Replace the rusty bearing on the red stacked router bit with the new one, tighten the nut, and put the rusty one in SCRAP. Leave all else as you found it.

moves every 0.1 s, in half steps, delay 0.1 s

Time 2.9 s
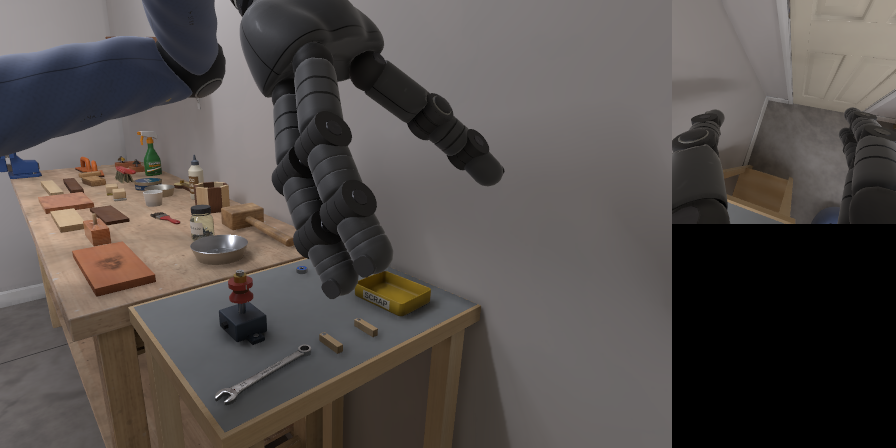C517 R515515319559574466438514423152t500408677i515590678m485590678e433486445

R496496500
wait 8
Rt500501500i500499500m500499500
R498494499t500509500i500491500m500491500e496492500
R498492499t500512500i500488500m500488500e489482502
R496492500t500511500i500489500m500489500
Rt500509499i500490499m500490499
Rt500507499i500489499m500489499
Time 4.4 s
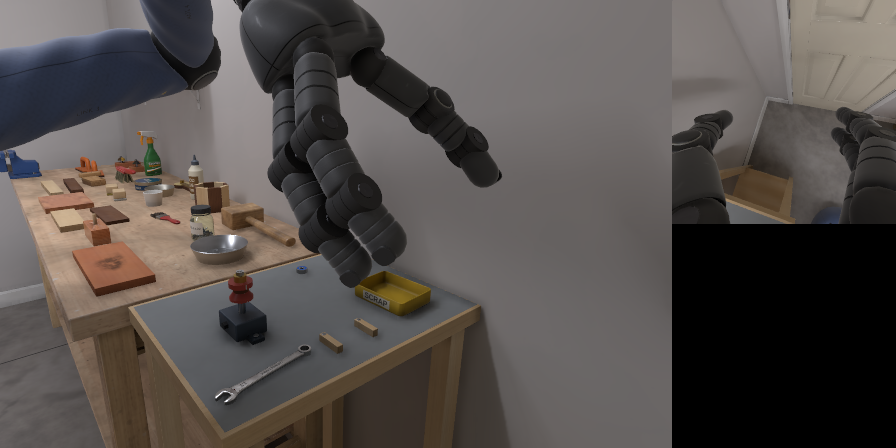C517 R515514319558574466438514423134t500421677i515577679m485577679e431483445

Rt500506500i500489500m500489500
Rt500506500i500488500m500488500
Rt500507500i500488500m500488500
R494494500t500508500i500488500m500488500
R494492500t500508500i500488500m500488500
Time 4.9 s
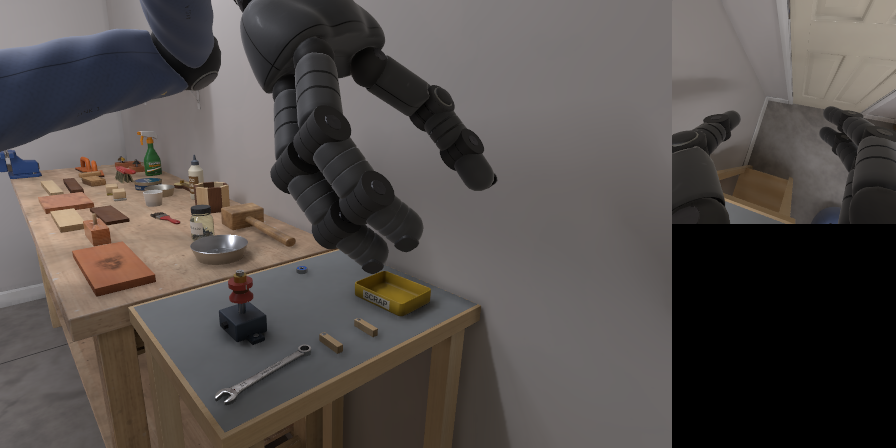C517 R515515319558574466438514423106t500431677i515560678m485560678e431483445

R494494500t500509500i500488499m500488499
Rt500509500i500488494m500488494
Rt500509500i500488489m500488489
Rt500509500i500487484m500487484
Rt500510499i500489487m500489487
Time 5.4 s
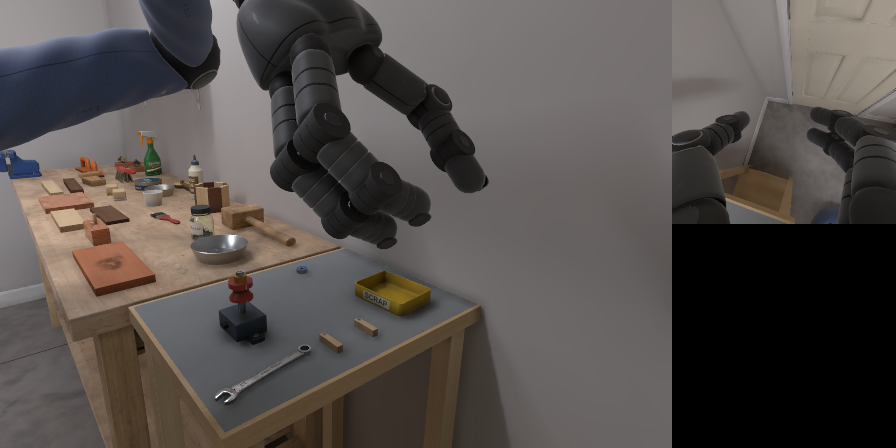C517 R514514319559574466438514423074t500444677i515540670m485540670e431482445

Rt500512493i500490493m500490493
Rt500512488i500490498m500490498 B499500501
Rt500512484i500494500m500494500 B496500509
R496496500t500511488i500495500m500495500 B489500522
Rt500509493i500495499m500495499 B482499537
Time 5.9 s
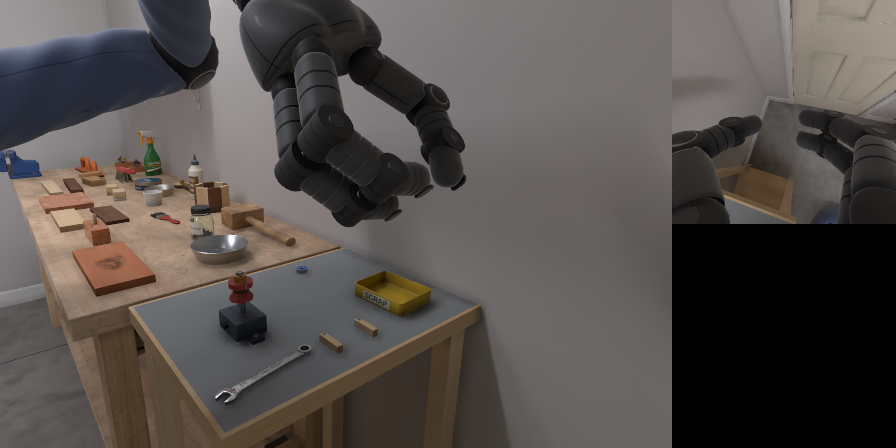C517 R514514322559574467439514422040t500463663i515526660m485526660e430482445

Rt500507498i500496500m500496500 B476499549
Rt500506500 B471499560
Rt500505500i500499500m500499500 B467498567
Rt500504499i500499499m500499499 B465498571
Rt500508496i500494497m500494497 B465498572
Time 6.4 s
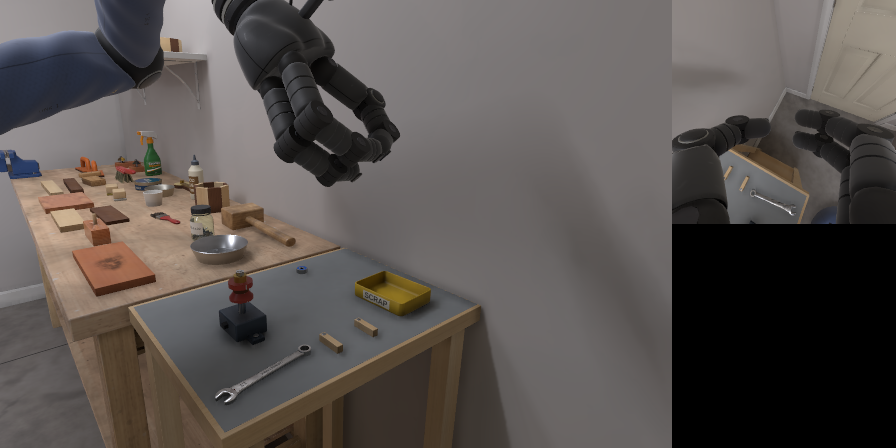C517 R507514354565574480457514411026t500473659i515522660m485522660e401482457

Rt500502499i500498499m500498499 B466498570
Rt500506498i500495498m500495498 B469498563
Rt500499503i500503502m500503502 B474499553
Rt500499502 B480499542
B487499528
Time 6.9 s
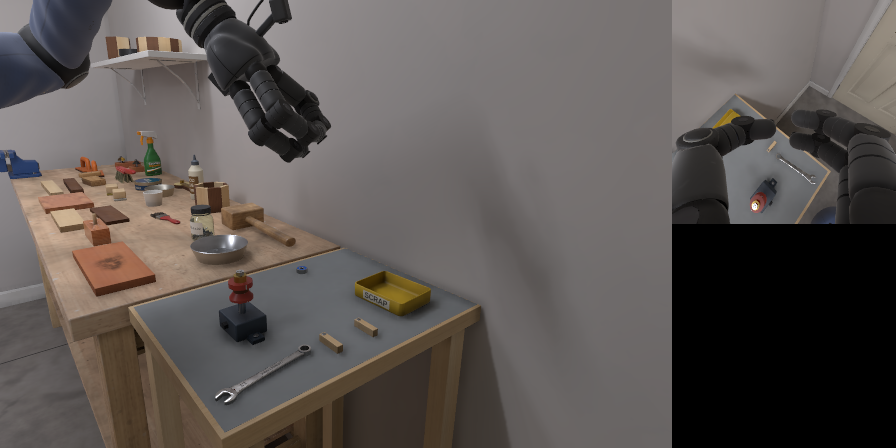C517 R492514387568574496479514403018t500479658i515519659m485519659e363483462

B493500514
Ri500501500m500501500
hold
hold
hold
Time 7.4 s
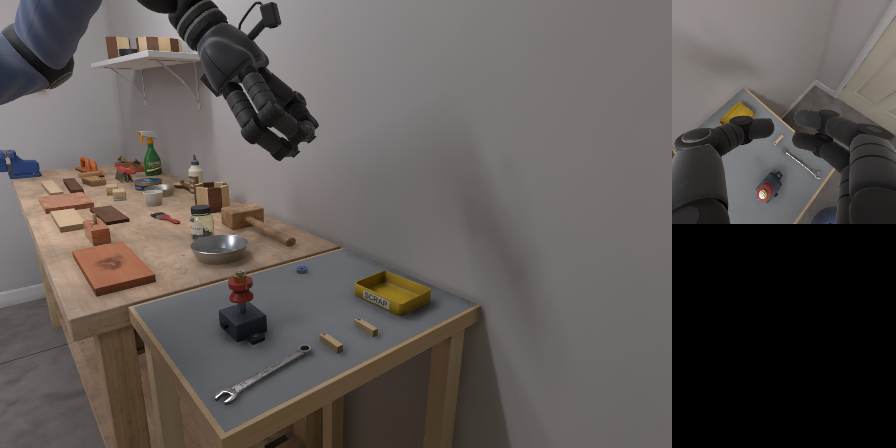C517 R489514393568574498483514402022t500477659i515521660m485521660e355483463

R495504497500496503500e503490497
R493516495500492506500e501470492
R490528495502488509500e506450485
R488538495500482513500e508430478
R486550493499476517500e517410467
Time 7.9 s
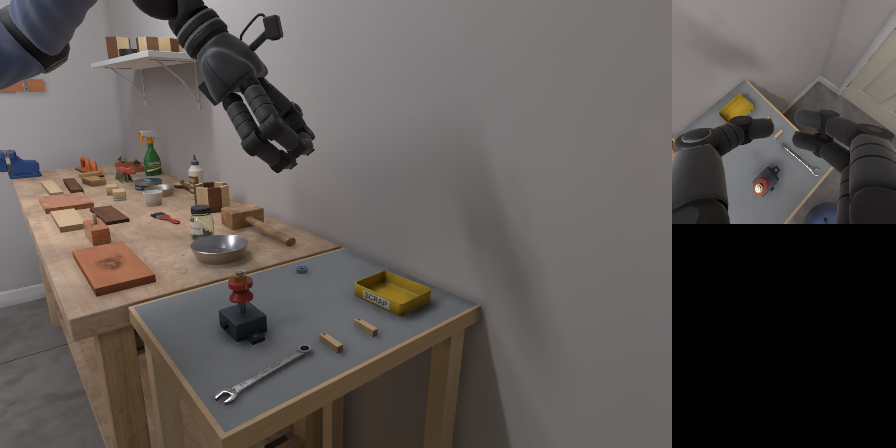C517 R488519392564577504489513402022t500477659i515522660m485522660e355476460

R485562492498472520500e528398458
R485566492497472521500e537398451
R484564493497472521500e548420457
R483564496494470521500e556432458
R483564496493470519500e560450463
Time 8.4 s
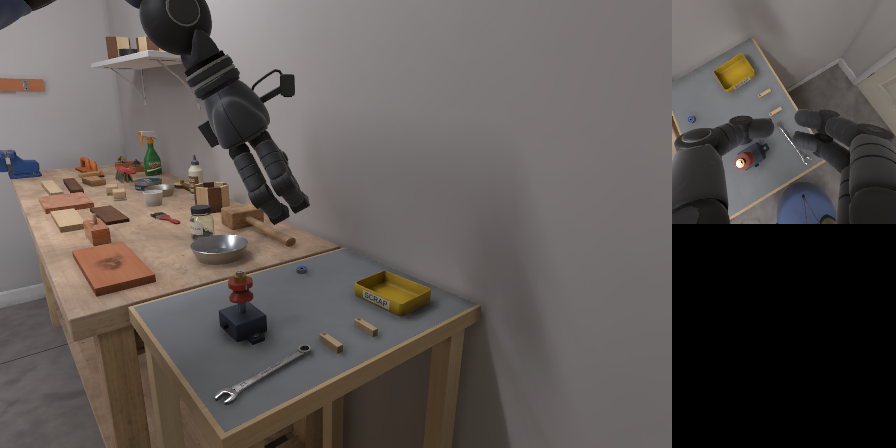C517 R484537391546587515513510401022t500477659i515522660m485522660e363450449

R485564494493470519500e567480477
R486566493491472521500e569486479
R485566494490472519500e562480474
R484564493490470519500e561498485
R484564493489470517500e559528502
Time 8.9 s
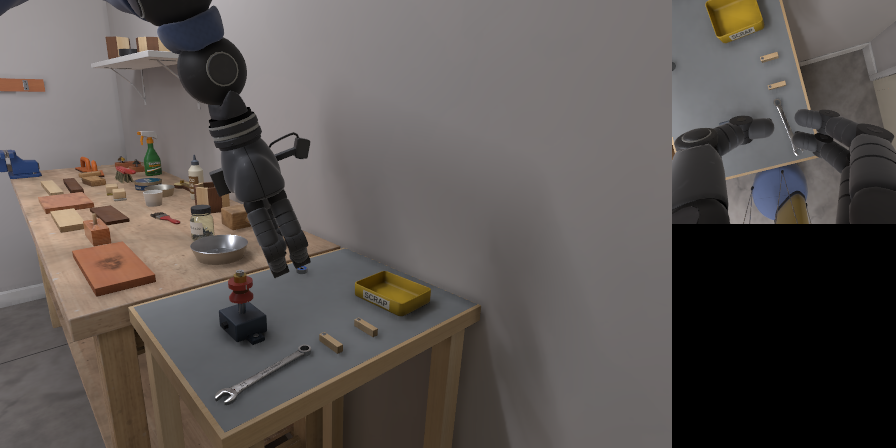C517 R480557390525595517539506408022t500477659i515522660m485522660e378441442

R486566496487472516500e553544513
R485568497486472514500e545550517
R485566497486470514500
R485562494486472514500
R486558493486474512500
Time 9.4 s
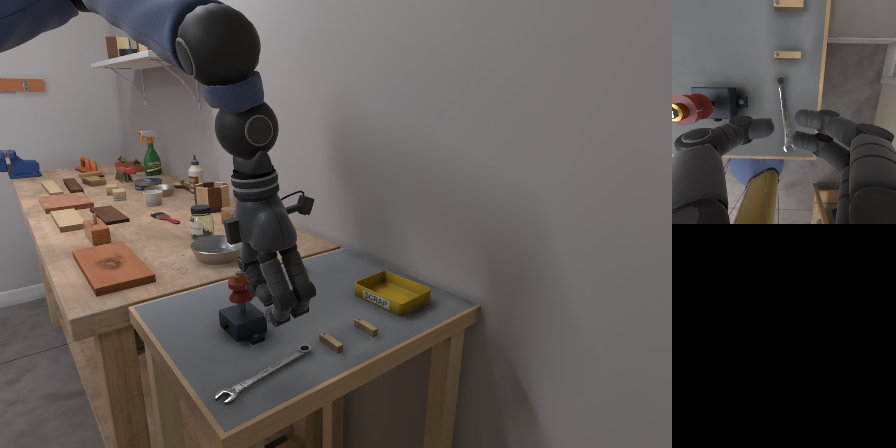C517 R476576389507599508562502422022t500477659i515522660m485522660e390451445

R489548496486478509500
R490538498490484506500
R493526498495490504500
R495520497
R496510498
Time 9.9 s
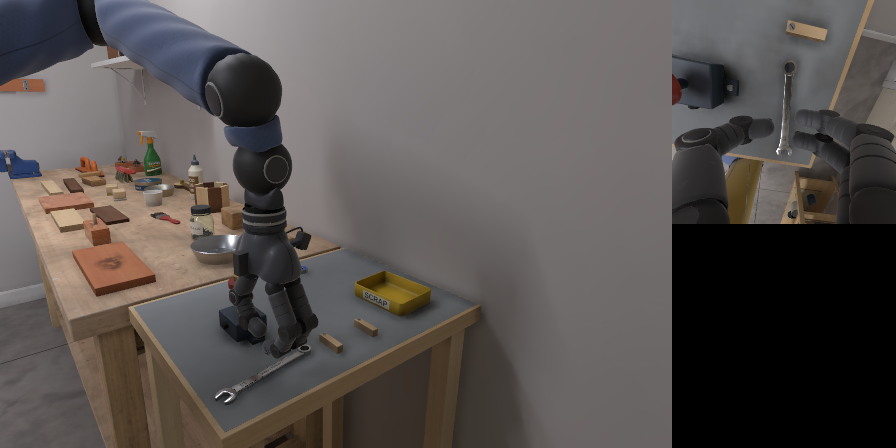C517 R474588388500600500574500432022t500477659i515522660m485522660e394464450

R497502500
hold
hold
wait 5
R499502498
R502506499
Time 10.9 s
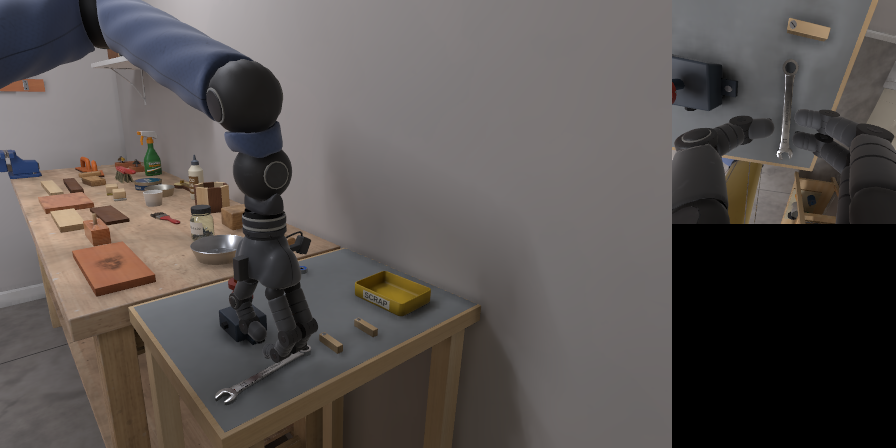C517 R474589388500600500573500432022t500477659i515522660m485522660e394465450

R502508499
R502508499
R500508497
R500508497
R502508499e510508499
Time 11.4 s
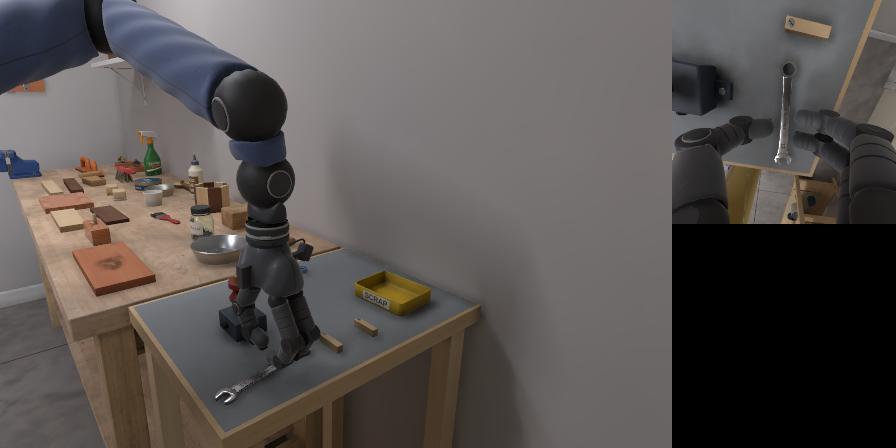C517 R475592388500600500573500432022t500477659i515522660m485522660e396467450

R502506499e510508499
R500506500e508508501
R500508500
R497508500
R497508500
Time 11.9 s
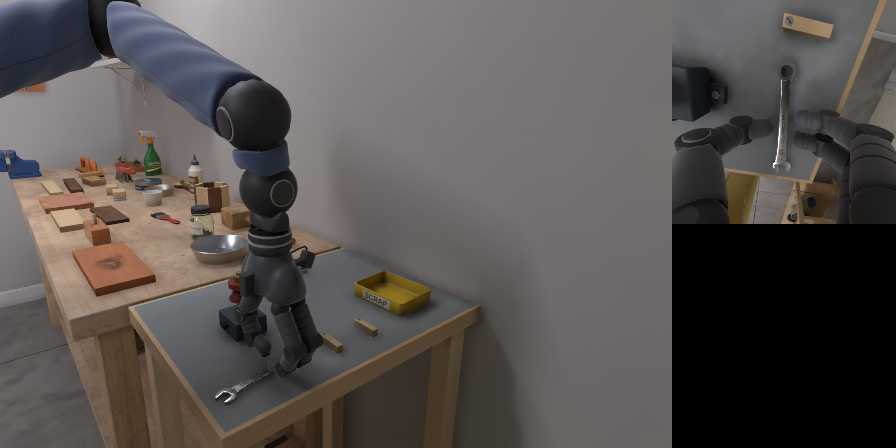C517 R476595388500600500573500432022t500477659i515522660m485522660e397469450

R497508500
R499508498
R497508497
R497508497
R497508500
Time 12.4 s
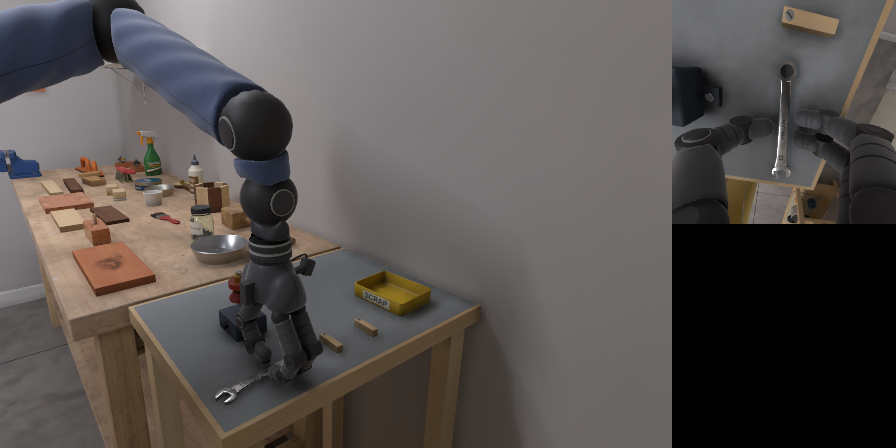C517 R476598388500600500573500432022t500477659i515522660m485522660e398471451

R497508500
R497508500
R497496500
hold
hold
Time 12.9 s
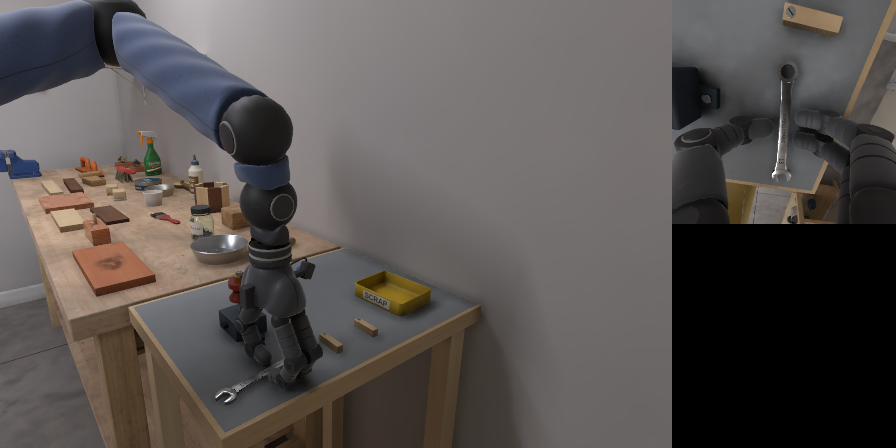C517 R476599388500600500573500432022t500477658i515522660m485522660e399472451

hold
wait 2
R495494497495500494500
R492492496491500489500
hold
R496496498497500497500
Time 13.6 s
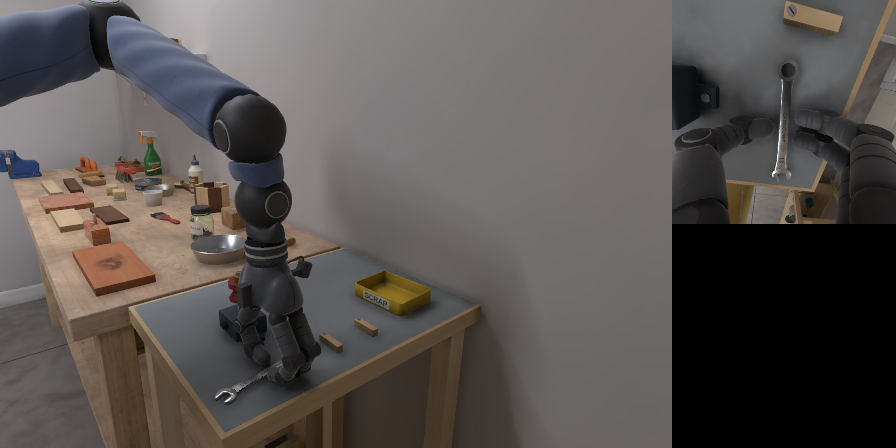C517 R476599388503600497573495432022t500477658i515522660m485522660e393474454

hold
Rt500505500i500495500m500495500
hold
Rt500505500i500495500m500495500
Rt500503500i500495500m500495500
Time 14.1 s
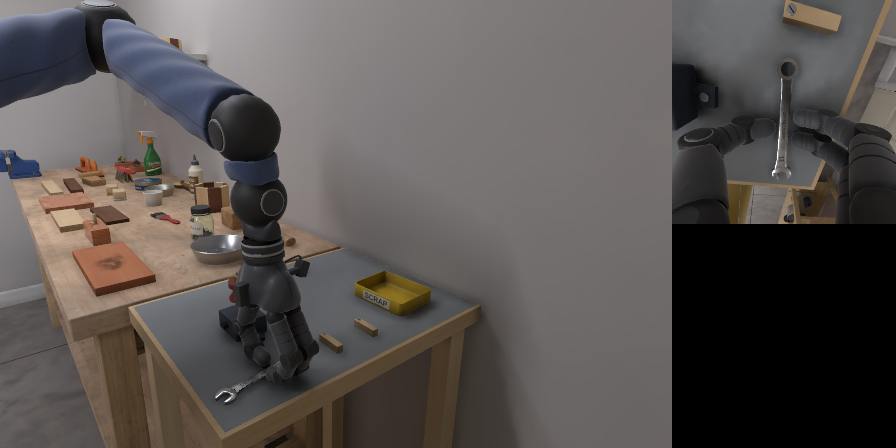C517 R475599388505600496573494432016t500480658i515519660m485519660e392475454

Rt500503500i500495500m500495500
Rt500503500i500495500m500495500
Rt500504500i500495500m500495500
Rt500504500i500495500m500495500
Rt500500499i500499499m500499499
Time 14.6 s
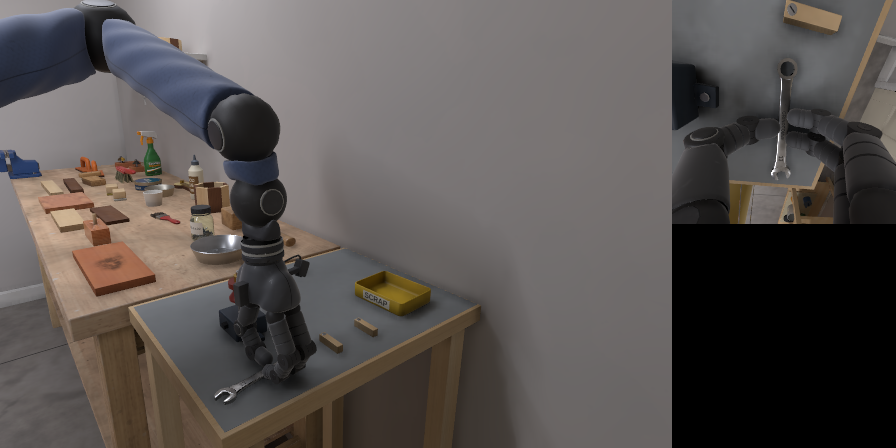C517 R475599388505600496573494432006t500484659i515513660m485513660e392475454

Rt500502498i500498498m500498498
Rt500504496i500497497m500496497
Rm500497498
Rt500505497i500496498m500496498
hold
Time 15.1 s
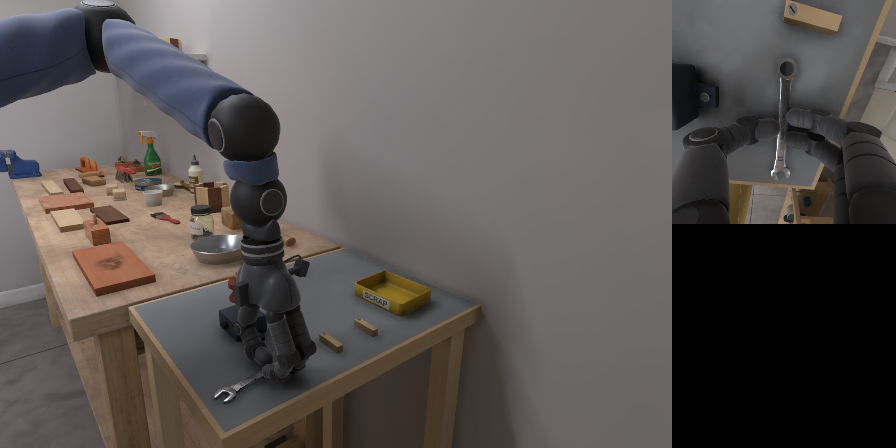C517 R475599388505600496573494432006t500484658i515512660m485512660e392475454

hold
R499494498
R499490498
R497486500
R497486500
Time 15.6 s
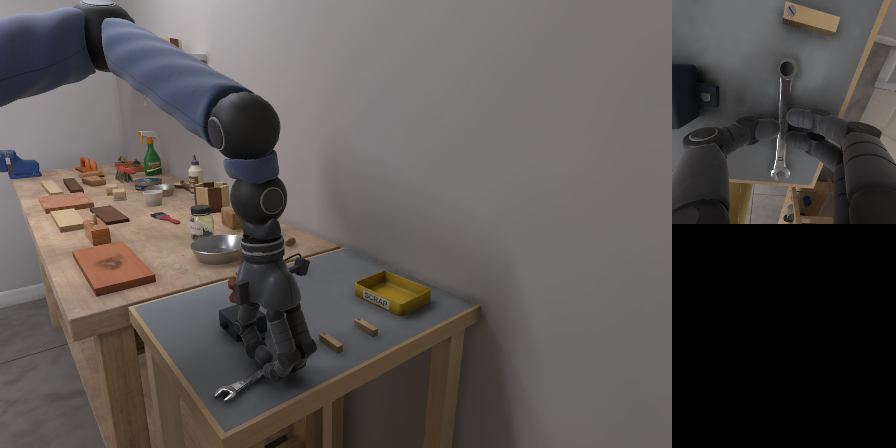C517 R475598388505600496573494432006t500484658i515512660m485512660e392474454

hold
hold
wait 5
R499496498t500507497i500494497m500494497e508490494
Re510464484
Re513448476
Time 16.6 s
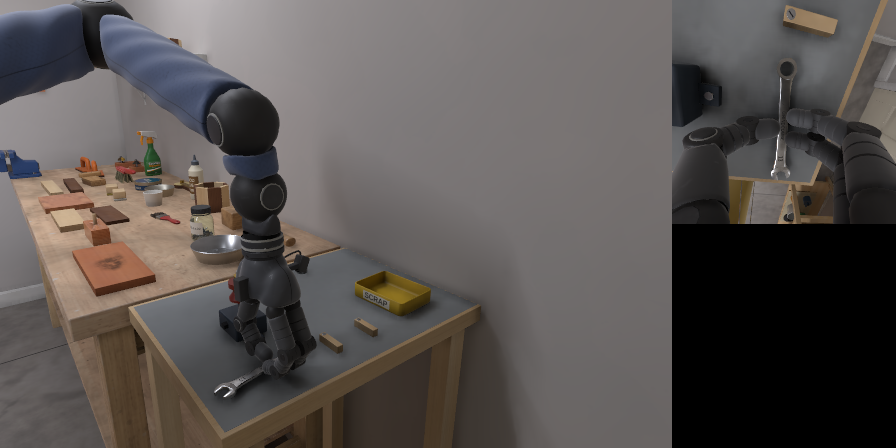C517 R476597388505600496573494432006t500484658i515512660m485512660e392472454

Rt500507496m500493496e514444473
Re515446471
R497496500e514448470
Re515448469
Re518450466
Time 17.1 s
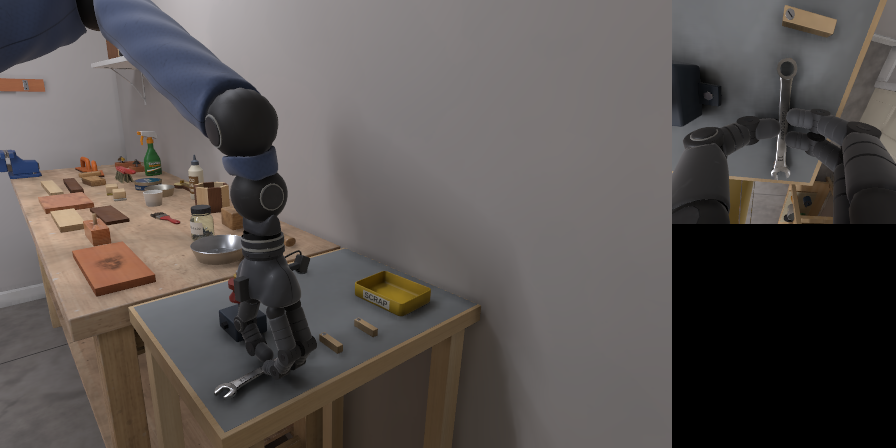C517 R476597388505600496573494432006t500484659i515512660m485512660e395456446

Re518454466
R497496500e519454463
R497496500e521450459
Re523454459
Re523460459
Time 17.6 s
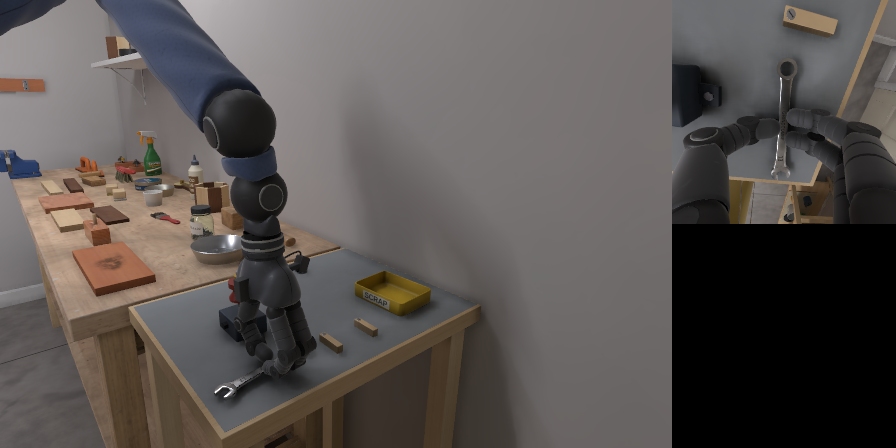C517 R476597388505600496573494432006t500484659i515512660m485512660e399442436

R497494500e522462458
R493478504e496476483
R484456509e467482501
R469444519500502500500
R454444529500506500500
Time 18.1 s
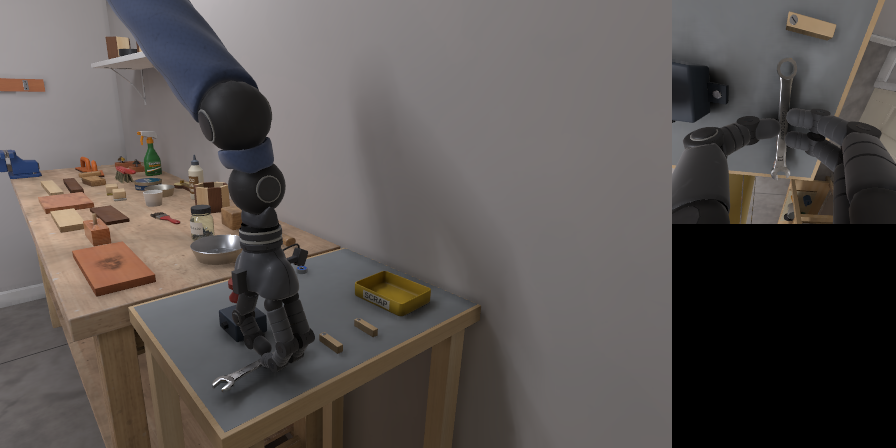C517 R474593389505600496573494432006t500484659i515512660m485512660e398431429

R442442536500508500500
R432436544500508500500e402462496
R428432545498508501500e396458488
R427430546498508501500e396460483
R431436542500508500500e412456470
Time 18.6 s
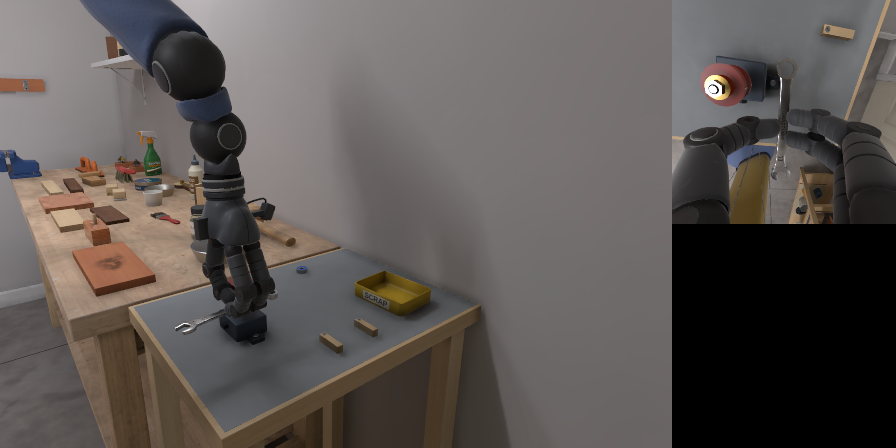C517 R457575400505600495568493427006t500484659i515512660m485512660e365418426

R440448537500508500500e429462468
R455472527500506503500
R471496519
R486510509
R494512502500500500500
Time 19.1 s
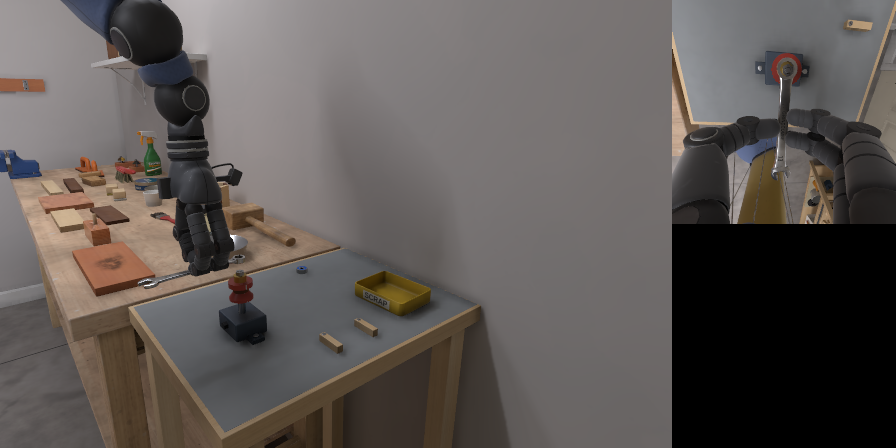C517 R444568408504600494564493424006t500484659i515512660m485512660e352414422

hold
R496498498
hold
hold
hold
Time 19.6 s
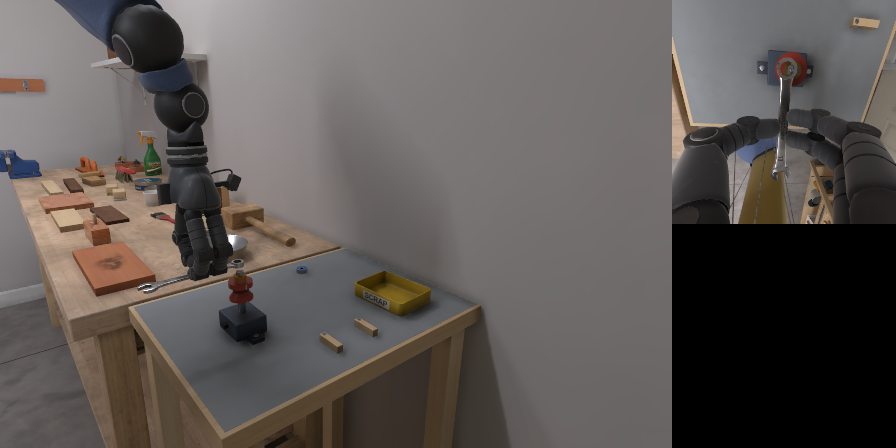C517 R444569408505600494564493424006t500484659i515512660m485512660e352415423

hold
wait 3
R499498496500502500500
R501498492
R502498490500502500500
R501498492499504498500
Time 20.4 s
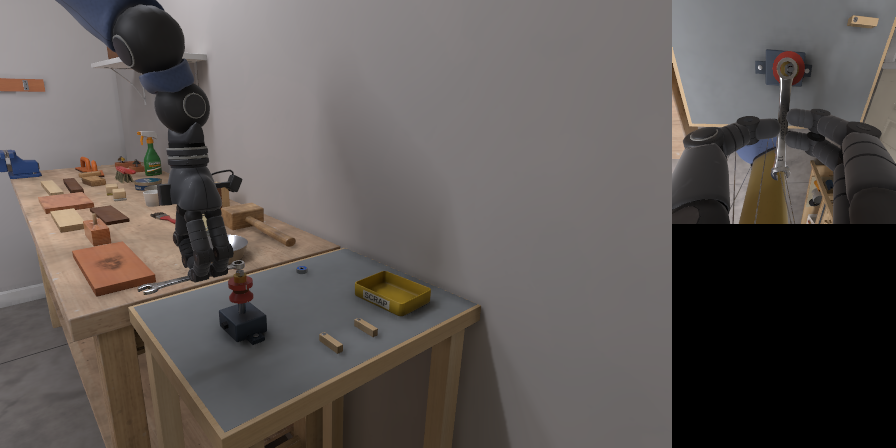C517 R445569407504600494563493423006t500484659i515512660m485512660e353415423

R500498494
hold
hold
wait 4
R496498498500498500500
R496500498
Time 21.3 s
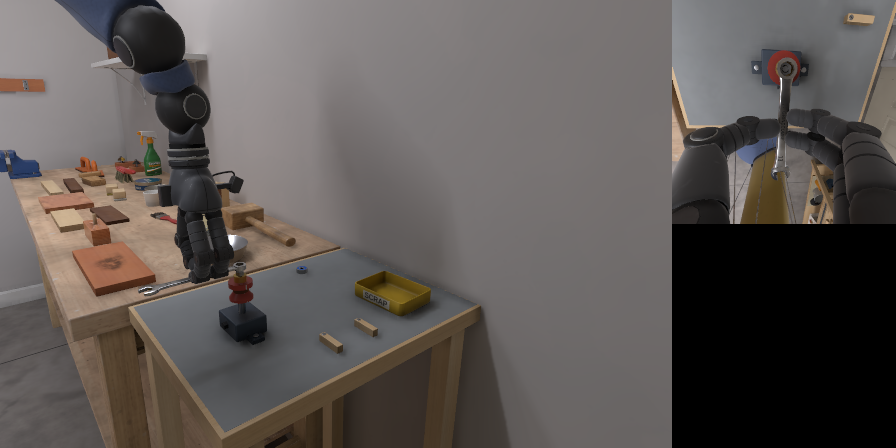C517 R445570406505600494562492422006t500484659i515512660m485512660e353415423

R499500498502498499500
R499500498
R497500500500500500500
R497500500
R499500498
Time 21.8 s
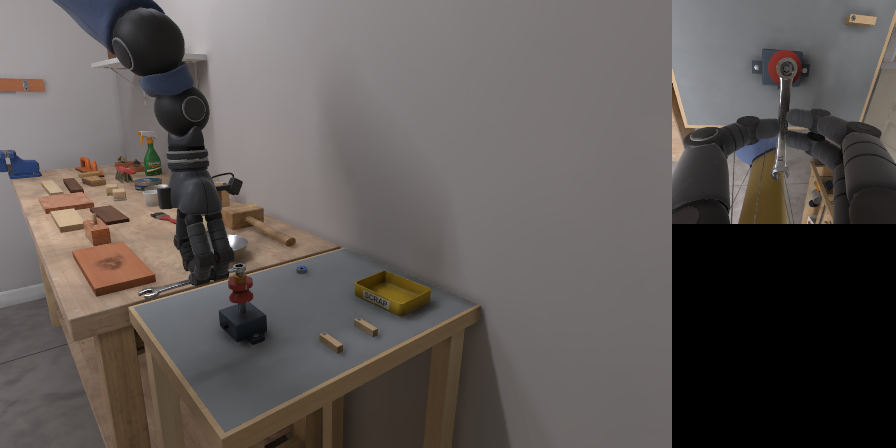C517 R445571406505600494563492423006t500484659i515512660m485512660e354415424

R497500497
R496500498
R497500500
hold
hold
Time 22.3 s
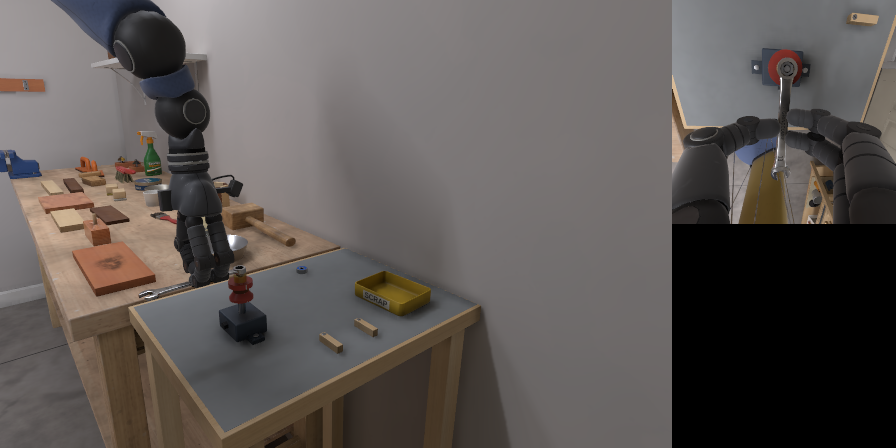C517 R445571406505600494563492423006t500484659i515512660m485512660e354416424

hold
R497498497501500502500t500511494i500490494m500489494
R497500497t500517490i500485491m500485491
R499502498504500502500
Rt500518489i500484491m500484490
R499498496501496502500e519496495
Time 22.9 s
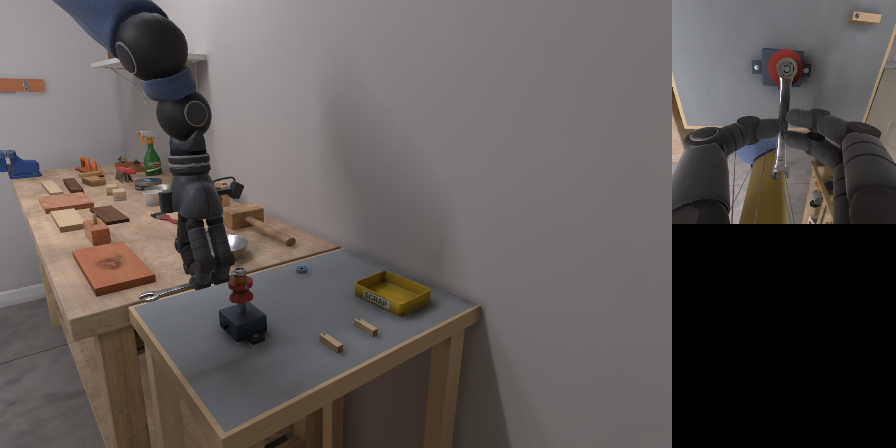C517 R445572406504600496563495423005t500485659i515512660m485512661e357415424

R499498496501492502500
R500498494500492500500
R500498494500492500500
R499496496500492500500
R500498494500490500500
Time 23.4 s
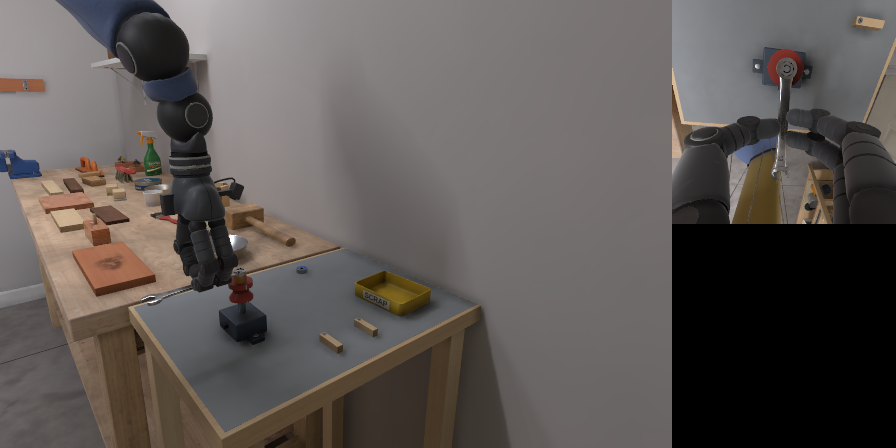C517 R446572406504600497568495427005t500485659i515512661m485512661e358415423

R502498493500488500500
R504498492498488501500
R505498490498486501500
R505498490500486500500
R502498493500490500500
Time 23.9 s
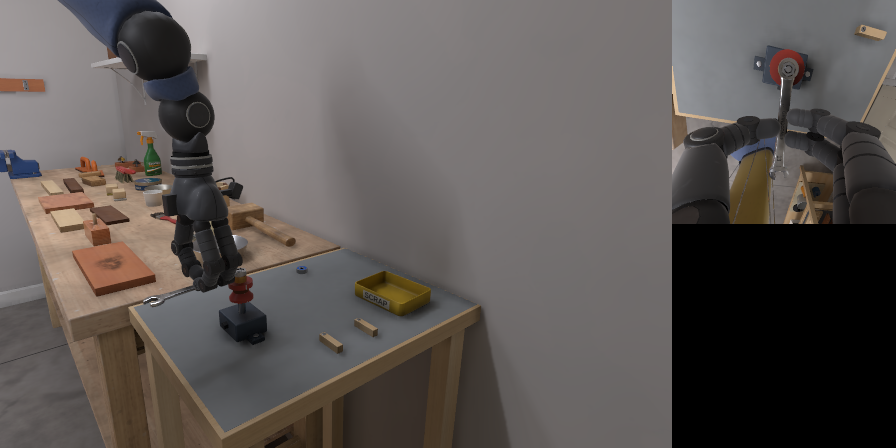C517 R447572405503600497575495433005t500484659i515512661m485512660e359415423

hold
hold
R504498492499488498500
R509498489499478498500
R511498488500474500500e521504500
